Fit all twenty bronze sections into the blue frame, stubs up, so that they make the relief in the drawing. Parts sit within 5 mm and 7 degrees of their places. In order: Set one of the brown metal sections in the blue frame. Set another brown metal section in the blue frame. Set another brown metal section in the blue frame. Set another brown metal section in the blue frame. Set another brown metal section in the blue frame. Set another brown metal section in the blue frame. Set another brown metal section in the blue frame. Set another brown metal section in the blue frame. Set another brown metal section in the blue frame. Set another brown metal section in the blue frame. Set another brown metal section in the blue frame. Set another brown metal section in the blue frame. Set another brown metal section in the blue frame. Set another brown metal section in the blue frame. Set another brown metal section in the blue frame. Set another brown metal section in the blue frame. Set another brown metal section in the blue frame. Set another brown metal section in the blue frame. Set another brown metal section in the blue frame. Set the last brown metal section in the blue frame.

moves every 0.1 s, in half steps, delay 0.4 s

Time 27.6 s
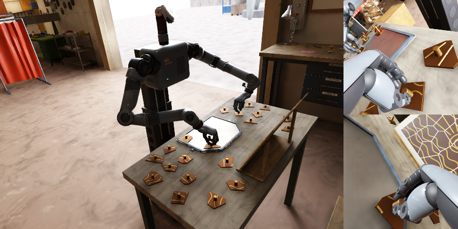C528 R541688507506600498599494484004t517535623i524556625m506555624r486543557e425637515 L608689604494600497587507548014t517470624i525439625m506439625r487460566e575614670

Rt501504499i500497499m500498499 Lt500496499i500504498m500501499
Rt500499500i500501500m500501500 Lt500490498i500505498m500502498r500500498
Ri500502500m500502500 Lt501485496i499506498m500503497r500500497
R500498500t500499500i500502500m500502500 Li499507497m500505497
Rt500499500i500503500m500503500 Li499508497m500506497r500500497
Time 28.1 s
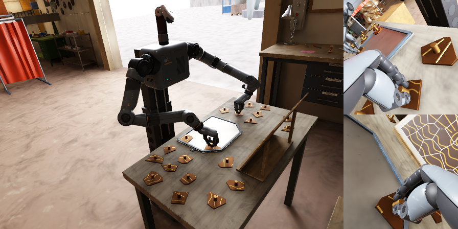C528 R542690507506600498598494483004t517534624i524556625m506555624r486543557e426638515 L608691604494600497587507548008t517471624i524447625m506446625r487460566e574615670

Rt500496500i501507500m500507500r500499501 L500496498t502487496r500500497
R498490500t500494499i501507500m500507500r500499505 L498484498r500500497
R498478500t500496500r500499505 L494470496t502486496r500500497
R496466496500502500500t500499500r500499505 L482454487500504500500
R492460490500506500500t500501500r500499505 L469444473500508500500t502485496i499509497m500507497r500499497
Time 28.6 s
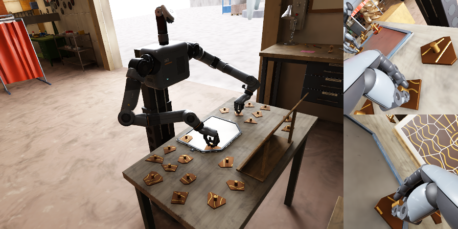C528 R542689507506600498598494483011t517531624i525559625m506559624r486543557e426638515 L608691604494600497587507548005t517468623i524447625m506446624r487460563e574615670

R485466476500514500500r500499504 L445454452500510500500t502483495i499510496m500508496
R473478457500524500500i500499500r500499503 L426470436500514502500t502482494i499511496
R460490435500536500500 L412484423500518502500r500499499
R450498418500546500500 L406492415500520500500i499510496
R445502408500552500500 L403496413498520500500r500499499
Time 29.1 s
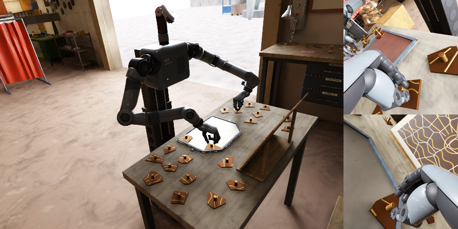C528 R541681505506600497598493480021t517528623i525566625m506565624r487541564e424636514 L603681599494600497589506545004t517467623i524447625m506446624r487459558e575611672

R443502404500554500500 L402498415498520500500
R443500404500556500500 L402498415500520500500
R443500402500556502500 L403496413500520500500
R443502402500556502500 L401496413498520502500
R443502404498556500500 L402498415498520502500
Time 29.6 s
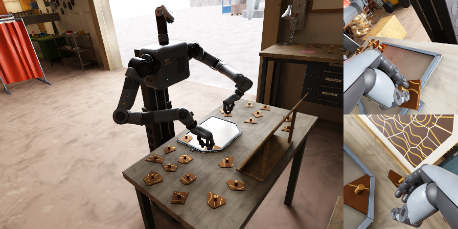C528 R529680485505600496582493444020t517528623i525565625m506565624r487540566e418637521 L578679577494600498596507529004t517467623i524448625m506446624r486458556e577620661

R441500402498556500500e520508501 L402498415498520500500
R443500404498554500500e526506489 L404496417498520500500
R443500404498556500500e534508485 L402496415498520500500
R443502404500556502500e541508479 L402498415498520500500
R445504406500552502500e543504473 L412504423498518500500
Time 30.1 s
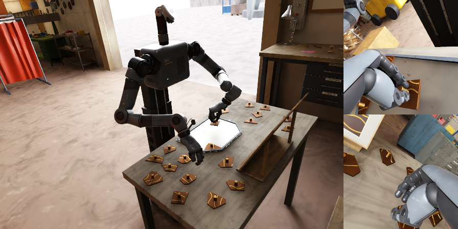C528 R513680458503600494543494410020t517528623i525565625m506565624r487540566e422640524 L552679553493600500599507509004t517467623i524448625m506446624r486457556e578631636

R449508412498550500500e545500469 L424512434498514500500
R460512431498540500500 L445524452498510500500
R471514449500530502500 L465532469498506500500
R483512469500520502500 L482530485
R492508488 L496522496498502502500
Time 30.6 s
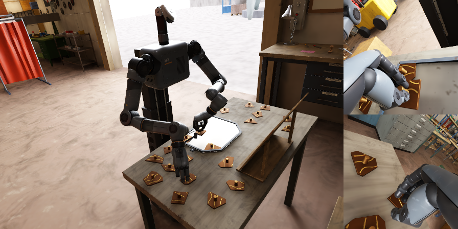C528 R497680432500600494493494400020t517528623i525565625m506565624r487540566e432641518 L526680530493600501599507491004t517467623i524448625m506446624r486457556e571635607

R498504496498502500500 L500512502
hold
hold
hold
R502516500 L502500502500500498500
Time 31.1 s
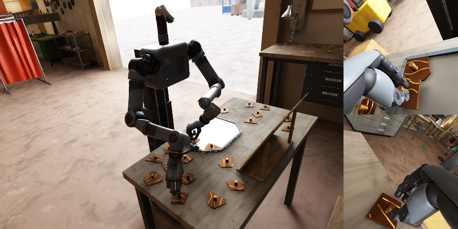C528 R491683422498600494473493404020t517528623i525565625m506565624r487540566e437641515 L519687524493600501599507486004t517467623i524448625m506446624r486457556e567635601

R504532500t500502500i500496500m500497500 L504502504502500496500
R504532500t500504500i499494500m500495500 L502506502
R502524500t500504500i499494500m500495500 L500508500
R500516502t500504500i499494499m500495500 L498508500
R500510502t500504500i499494499m500495500 L496508502t503482494
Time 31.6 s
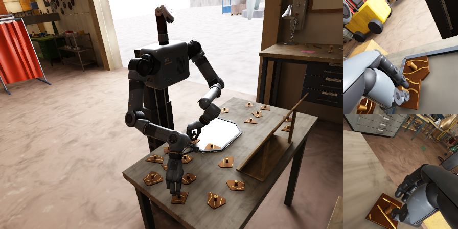C528 R491686421498600493473493404020t517528623i525565625m506565624r487540566e438641515 L519687524494600501599506486004t517467623i524448625m506446624r486457556e567635601

Rt500502500i499494500m500495500 L496504502
Rt500499500i500501500m500495500 L494502500
Rt501506498i500497498m500498498 L494500500
Rt502514496i500495497m500496497r500500497 L494500500t503486496i499507497m500506497
Ri500494498m500496497 L498498500t501495499i500502499m500502499
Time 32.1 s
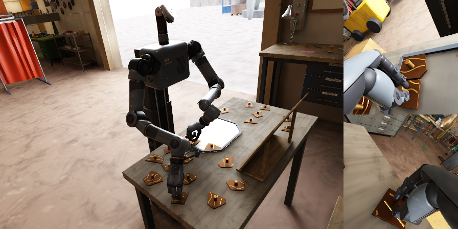C528 R492691421498600493473493404007t517533624i524556625m506557625r487540566e438641516 L519690524495600502599506486004t517467623i524448625m506446624r486457556e566636601

Rr500500497 Lt500501500i500499500m500499500
Rm500495497r500500497 Lt500501500i500499500m500499500
R500498500r500500497 Lt500501500i500498500m500498500
R500486500r500500497 Lt500502500i500498500m500498500
R502470504500498500500 L500496500t500505500i501492500m500493500r500501502
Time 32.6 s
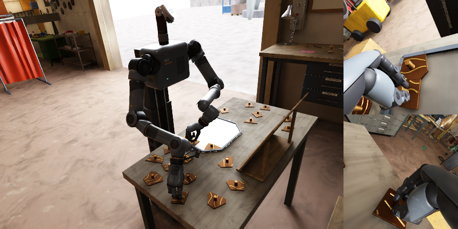C528 R492691422498600493473493404005t517534623i524556624m506556624r487540564e438641516 L518690524495600502599506486005t517468624i524447625m506445624r486457556e566636601

R510452516500488500500t501513495i499493497m500494497r500501497 L500488502t500506500i501489500m500492500r500501505
R519444531500476500500t501512496m500494498e470496505 L502478504t500503500i501492500r500502506
R533452551500460500500t501514495i499492497r500501498e458494511 L504466506t500499500r500502506
R546468569500446500500t502516495m500493497r500501499e451494519 L508460512t500497500r500501505
R554484582500438500500t502516494i499491497m500492496r500501499e449492521 L519466531500498500500r500500504
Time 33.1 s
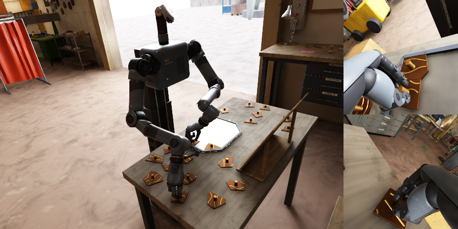C528 R492687422498600493474493404005t517535623i524556625m506556624r487540560e437641516 L518689524495600502599506486016t517472624i525441625m506440625r487458557e566636601

R559494588500430500500r500501499e450488515 L535478549
R561498590500428498500e454484505 L552490574500498500500
R563498592500428498500e458478495 L565498592500496502500
R563496594500428498500 L573502602500496502500
R563496592502428498500 L577502606502496500500
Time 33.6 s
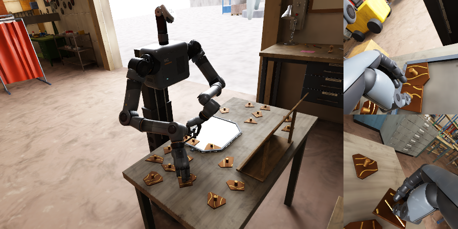C528 R504679439501600493521493402004t517535623i524555625m506556624r487542557e424639520 L521681529495600501599505487021t517472624i525435625m506435625r487460566e571635608

R563498592502426500500 L577502610502496500500
R563498590500426500500 L579502610
R561498590502428498500 L579502606502496502500e505450608
R563498590502428498500 L579502606502496502500e499444604
R563496590502428498500 L577502608502496500500
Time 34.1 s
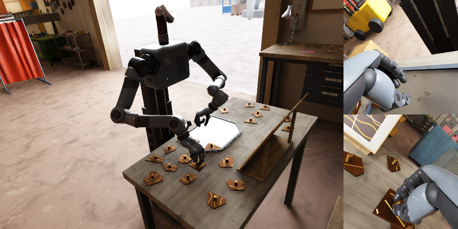C528 R521679465505600495578493438004t517535623i524555625m506556624r486543556e416632515 L540680555495600500599505490020t517472624i525435625m506435625r487460566e579630639

R563496590502426498500 L577502610502496500500
R563496590500426498500 L579504610502496500500
R563498590500428500500 L579504608500496500500
R560504582502434500500 L577506606500496500500
R552510572502442498500 L571508600502496500500
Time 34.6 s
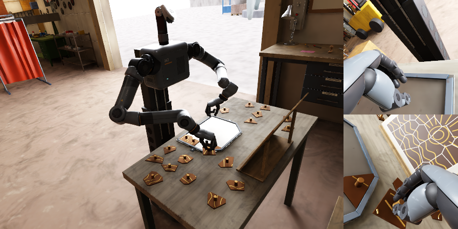C528 R538679490507600500600493502004t517535623i524555625m506556624r486543556e425625499 L561680585494600500600506494020t517472624i525435625m506435625r487460566e579612667

R538520553502456500500 L558512582
R525528533500472500500 L542516557502498500500
R512528516500486498500 L525514535
R504520506 L510510516
R500510500 L502504504
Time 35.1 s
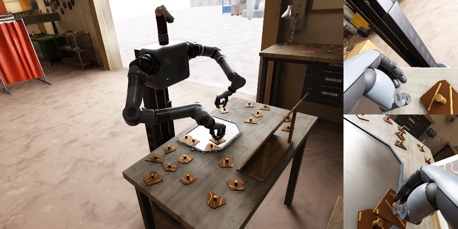C528 R553681512506600504581493558004t517535623i524555625m506556624r486543556e446624492 L581681614493600500600507498020t517472624i525435625m506435625r487460566e576594680

R500502500500500500500
R500498500
hold
hold
hold
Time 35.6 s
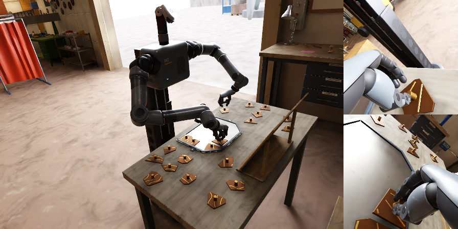C528 R556687515506600504575493566004t517535623i524555625m506556624r486543556e450625493 L586684621493600500600507499020t517472624i525435625m506435625r487460566e575593681

R496500498504496500500 L498516500
R494502498508492498500 L500530502t500496500i500504500m500503500
R498506500506494498500 L500530502t500494500i499507500m500505500
R500508500 L500524500m500505500
R500508500t501515495i499490496 L500516500t500499500i499507500m500505500
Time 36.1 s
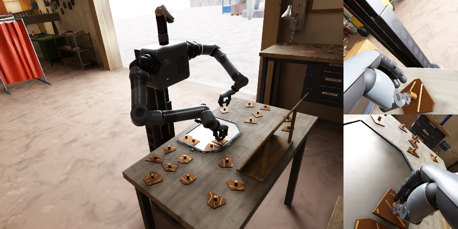C528 R555687515505600506574492567004t517535623i524555625m506556624r486543556e450625492 L586685621493600500600507498020t517472624i525435625m506435625r487460566e575594681

R498506498 L498510500i499507500m500505500
R498504496 Li499507499m500505500
R498502494t501512496i499493497m500494497 Li500502499m500506500
Rt500504499i500498499m500498499 L500500500t500496499i500505498m500501499
Rt500499500i500501500m500501500 Lt501489497i499507498m500502498r500500499
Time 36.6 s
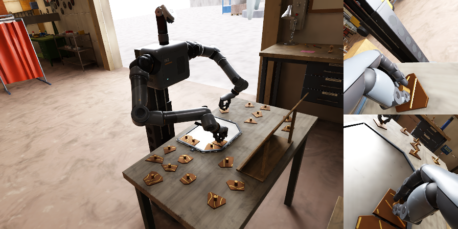C528 R555689515506599509572490568004t516535623i524555624m506556624r486543556e450625493 L586691621493600500600507499009t517469624i524444626m506442625r487460566e575599679

R500498500t500499500i500501500m500501500 Lt502484495i499510497m500504497r500500497
Rt500498500i500502500m500502500
Rt500498500i500502500m500502500 Lm500505498r500500497
R498498500t500495500i501507500m500507500r500499502 L498496500r500500497
R498488500t500495500i501507500r500499505 L498484498r500500497
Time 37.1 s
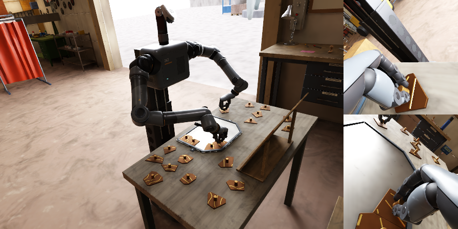C528 R555689514506599508572490568008t517533623i524557625m506558625r486543556e450625493 L586691621493600500600507499005t516468624i524446626m506445624r487460565e574599679

R498478500t500498500r500499505 L498470494
R496466500r500499506 L497454478500496500500t502484495i499511496m500506497r500500497
R488460500500498500500r500499505 L491446458500490500500t502485495i499510496m500505497
R468466499500496500500r500499504 L484454427500484500500t503483495i499511496m500506497r500499497
R448480498500494500500 L479470401500478500500t503481494i499512496
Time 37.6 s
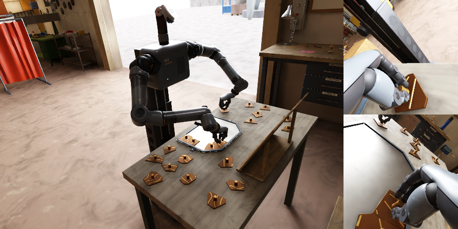C528 R555687514506599508572490568020t516528623i525564625m506565625r487541561e450624492 L586688620493600500600507499005t516467623i524446626m506446624r487460561e575597680

R422492498500492500500r500500501 L475484383500474502500i499512495m500507496r500499499
R402498495498490500500 L474492373498470500500r500499499
R392502497500488500500 L472496371498470500500r500498499
R388500497500488500500 L470496369498470500500
R384500497500488502500 L472496367498470500500
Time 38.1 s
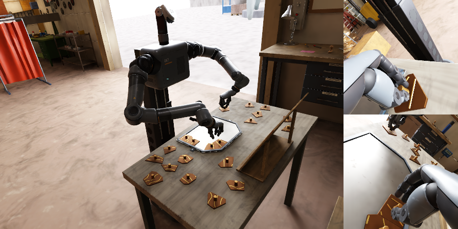C528 R544680514506600508569490571020t516529623i525565625m506565625r487540566e439620490 L582679599493600500599507516004t516467624i524446626m506446624r487459557e578603674

R384502499500488502500 L474496369498470500500
R386502497498488502500 L474498371498470500500
R386502497498488502500 L472498371498470500500
R390504499500488502500 L474504381498472498500
R396508499500490500500 L477512395498476498500
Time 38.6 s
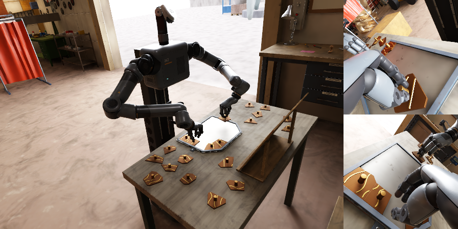C528 R513680513505600507561491579020t516529623i525565625m506565625r487540566e414606492 L575679563493600498590507542004t516467624i524447625m506446624r486457556e581619655

R414514497500492500500 L484522425498482500500
R436518498500494502500 L491530452498488500500
R462516499500496502500 L497532476
R484510500 L500524494498498498500
R494506500 L502512500
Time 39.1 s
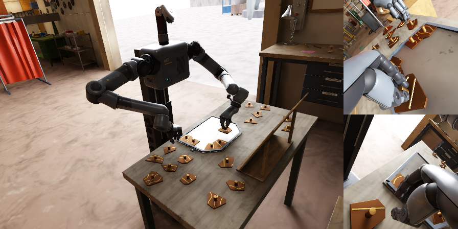C528 R485681512505600506553492584020t516529623i525565625m506565625r487540566e400585496 L568681533494600497578507562004t516467624i524447625m506446624r486457556e581629634

R498502502
hold
hold
R500514500 L500500502502500502500t504481493m500506497
R500530500t500502500i500497500m500497500 L502504504504500502500
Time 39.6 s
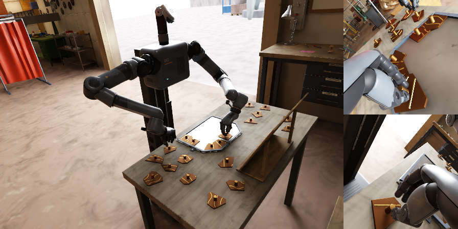C528 R479684512504600506552493585020t516529623i525565625m506565625r487540566e399583497 L568687530495600496576507564004t516467624i524447625m506446624r486457556e579631632

R500532500t500504500i500495500m500495500e504526500 L502506502504500502500
R500524500m500495500 L500508500
R500516500t500503500i500495500m500495500 L500508498
R500510500t500503500i500495500m500495500 L500506498
Rt500499500i500495500m500495500 L500502498
Ri500499500m500495500 L500500496
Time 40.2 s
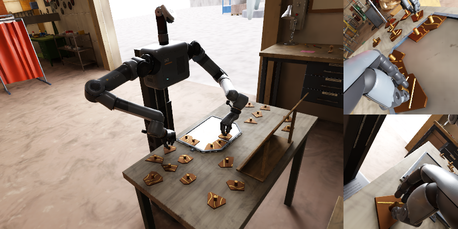C528 R479690512504600506552493585014t517531623i525562625m506561625r487540566e400589497 L568688530493600498576506564004t516466623i524446625m506446624r486457556e579631631

Rt500501500i500498500m500499500 L500500494
Rt501508498i500495498m500497498r500500499 L500500494t502486496i499509497m500505498
Rt502514496i499492497m500495497r500500497 Lt501495499i500503499m500502499
Rm500495497 L500498502t500501500i500499500m500499500
R500500500i499492497r500500497 L500498502t500501500i500499500
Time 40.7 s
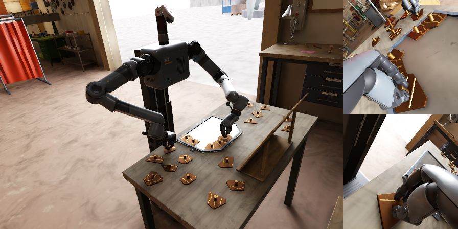C528 R479691512504600506552493585008t516531623i524558625m506555625r487540566e400590497 L568690530493600498576506564004t516466623i524446625m506446624r486457556e579631629

R500498500t501512497r500500497 Lt500501500i500498500m500498500
R500484500r500500497 Lt500502500i500498500m500498500
R502470500500498500500r500500497 L500498500t500505499i501491500m500493499r500501502
R510454502500494500500r500500497 L500488502t501506500i501490499m500492500r500501505
R520444503500492500500t502513496i499491497 L502478502t501503500i501493499r500501505
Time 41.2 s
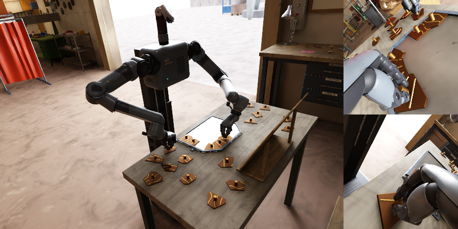C528 R479691512504600506552493585005t517534623i524557625m506553623r487540563e400590497 L568690529493600498576506564008t516469624i524444626m506444624r486457556e579631629

R534452501500488500500t502514495m500495498r500501498 L506466504500498500500t500499500r500501505
R546470501500482500500t502516494i499489496 L514460504500492500500r500501505
R556484502500478500500t502517494m500494497r500501499 L534468513500480500500t500498500r500501504
R560494502500478500500r500501499 L557480522500464500500r500501503
R562498502500478500500r500501499 L585490531500446500500i500501500
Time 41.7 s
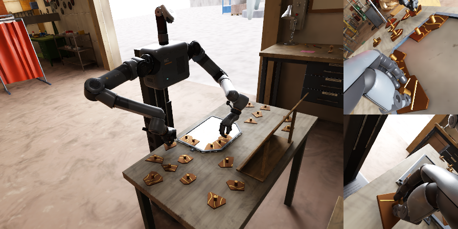C528 R482681512503600506548493588004t516534623i524557625m506553624r487540558e401585495 L569686529493600498576506565022t517474623i525435625m506435624r487458561e580630630

R562498502500476500500 L607496539500434502500
R562498504500476500500 L621500544498426500500
R560498502500476500500 L627502546498424498500
R560498502500476498500 L629500546500422498500
R560498502500478498500 L627500544500420500500e469516523
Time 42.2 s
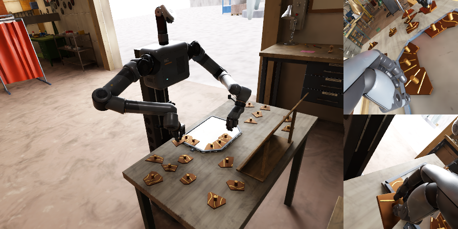C528 R498679512502600507529493596004t516535623i524557625m506553624r486542557e414602490 L584680535495600496550506586020t517472623i525435625m506435624r487460566e579628643

R560498502498478500500 L629502546500420498500e466526505
R560498502498478500500 L629502546500420498500
R556504502500480500500 L629502544500420498500
R548512501500482500500 L629502544502420498500
R534522501500486500500 L629500544502420498500
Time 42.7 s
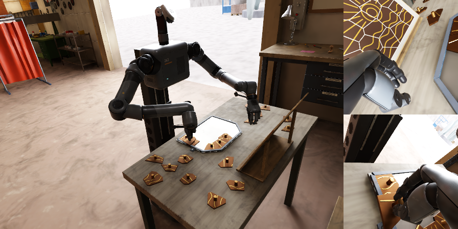C528 R514679513501600507507493600004t516535623i524557625m506553624r486542556e433613487 L619680548499600493479507598020t517472623i525435625m506435624r487460566e572631652

R522530501500490498500 L629500542502420498500
R510528500 L623504542502422498500
R504520500 L615508537502428498500
R500510500t503516495m500495498 L595514531502440496500
R500502500 L569518522502456496500
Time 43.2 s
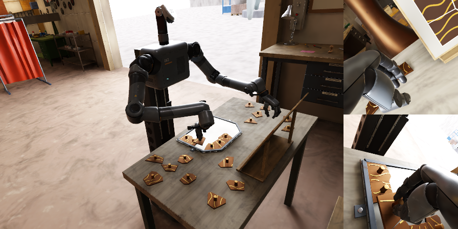C528 R527683513499600507490492599004t516535623i524557625m506553624r486542556e449618487 L654680561504600495418506557020t517472623i525435625m506435624r487460566e570636640

L542516513502474498500
L518510505502488498500
L504506500
L500502498500498500500
hold
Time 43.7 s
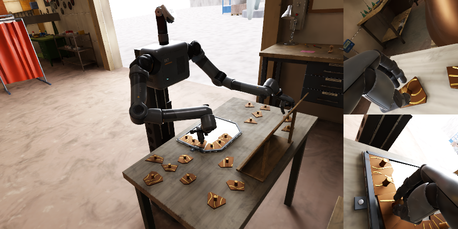C528 R528687513499600507489493599004t516535623i524557625m506553624r486542556e450619488 L680683571507600499400507505020t517472623i525435625m506435624r487460566e578632622

hold
R500498498500508502500 L500514500
R502498496500514502500 L500528502t500498500i500503500m500502500
R502500498500510500500 L500530502t500496500i500505500m500504500
R500502498500504500500 L500524500t500496500i499505500m500504500
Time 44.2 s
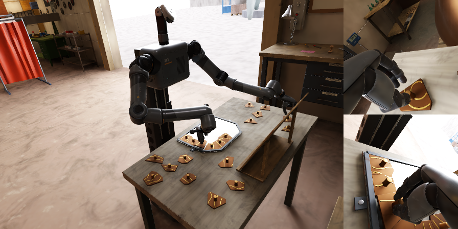C528 R528687513500600507489493599004t516535623i524557625m506553624r486542556e450619488 L681684571507600499400507501020t517472623i525435625m506435624r487460566e578632621

R500504500 L500516500t500496500i499506500m500504500
R500506500t503516494i499488495 L500510500t500501500i499506500m500504500
R500506500 Lt500501500i499506500m500505500
R498506500 Lm500505500
R498504500 Li500501499m500505500
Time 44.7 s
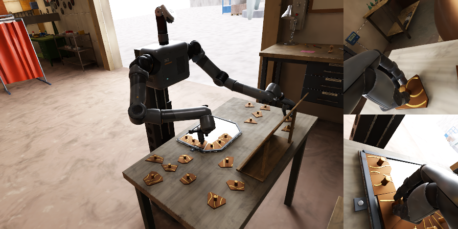C528 R528687512499600507496493600004t516535623i524557625m506553624r486542556e449619488 L681691571507600500400507501012t517468624i525440625m506439624r487460566e578632619

R498504500 Lt500499500i500501499m500501500
R498502496 L498502500t501492498i500506498m500502498
R498500496t502512496i499490496m500497498 Lt501486496i499509497m500504497r500500497
Rt501504499i500497499m500499500 Lm500505497
Rt500499500i500501500m500501500 L500496502r500500497
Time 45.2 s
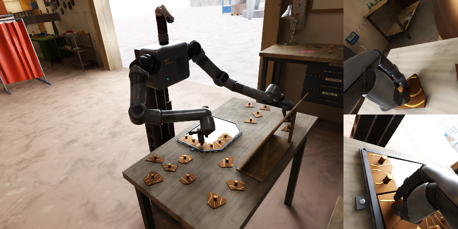C528 R528689512499600507496493600003t516535623i524557625m506553624r486542556e449620489 L682691571507600499400507501008t517470624i524445625m506445625r487460566e578632619

Rt500499500i500501500m500501500 L498484502t502487497m500505498r500500497
Rt500498500i500501500m500502500 L496468500500504500500t502487496r500500497
Rt500497500i500501500m500502500 L486450496500512498500t502485495i499509497m500506497r500500497e499504532
R498496500t500494500i501506499m500507499r500499502 L472440491500520498500t502484494m500508496r500500497e495506544
R498488500i501506499m500510500r500499505 L454452489500534500500t502484494i499510496
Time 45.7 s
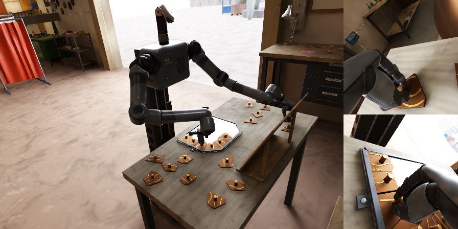C528 R528689512499600507496493600006t516534623i525560625m506555625r486542556e449620489 L681691571507600500400507501005t516467623i524447625m506445624r487460563e578632619

R498478500t500498500m500510500r500499505 L438468484500546500500r500499498
R498468500500502500500i500501500m500504501r500499506 L427484482502554500500
R494462496500508500500i500499500r500499505 L421494478500560500500r500499499
R486468490500518500500m500498500r500499504 L419498476500564502500
R476480483500528500500t500500501 L417498478500564502500r500499499
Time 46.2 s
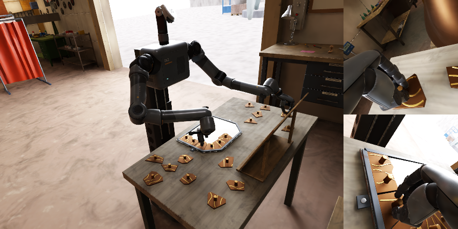C528 R528688512499600507496493600020t516528623i525566625m506564624r487541560e449619488 L674680569507600498403507522004t516466623i524447625m506445624r487460559e574635632

R467490473500542500500r500500501e430478500 L417496478500562500500
R457498465502554500500e414472505 L415498477500564500500
R453500463502560500500 L417496476498564502500
R451500463500564500500 L419498478498562502500
R449500460500566500500 L419498478500564502500
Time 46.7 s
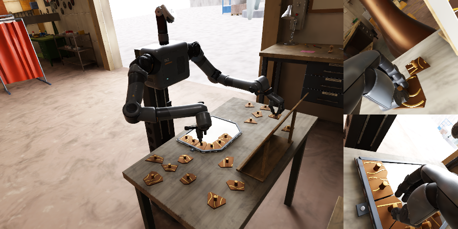C528 R525680509500600507513493599020t516529623i525565625m506565625r487540566e437614487 L652679562505600496430507571004t516466623i524447625m506445624r487458557e571633648

R451500461500562500500 L421498478500562502500
R451502461500564500500 L419496476500564500500
R451502461500564500500 L419498476500564500500
R449502460500564500500 L421498476500564502500
R449502458498566500500 L419496476500564502500
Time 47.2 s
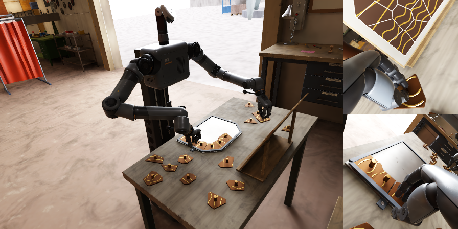C528 R512680498504600506566493575020t516529624i525565625m506565625r487540566e412604492 L630679555502600494482507598004t516466623i524447625m506445624r486458557e576626654

R451502459498564500500 L421496476500562500500
R451500463500564500500 L419498476498564500500
R453500465500564500500 L419498476500564502500
R453500463498564500500e441570604 L419496476500564502500
R449502456498564500500e450594625 L419496476500562500500
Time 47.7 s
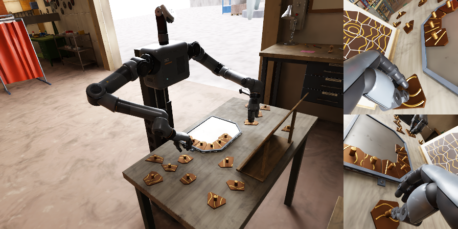C528 R498680487506600502597493523020t516529624i525565625m506565625r487540566e397587499 L608679549498600494540506591004t516466623i524447625m506445624r486458557e581624649

R445502456498566502500e470596627 L419498476500562500500
R447502458498568502500 L419498474500562500500
R449504458498568502500 L419498474500562500500
R451504459500564502500 L421498476500562500500
R451504461500564502500 L421498476500562500500
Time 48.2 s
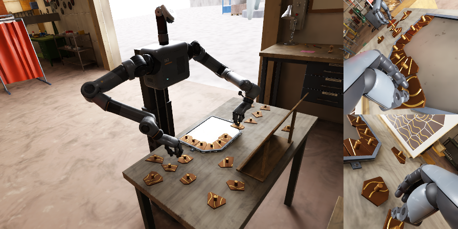C528 R486680476507600499593493465020t516529624i525565625m506565625r487540566e385602525 L585679542494600496585507553004t516466623i524447625m506445624r486458557e585625635

R451502461500566502500 L419498476500562500500
R451504461500566502500 L421498478500560500500
R453506461500564502500 L427502478500556500500
R457510465500560504500 L437510480500550498500
R467516473500548504500 L452522487500536498500
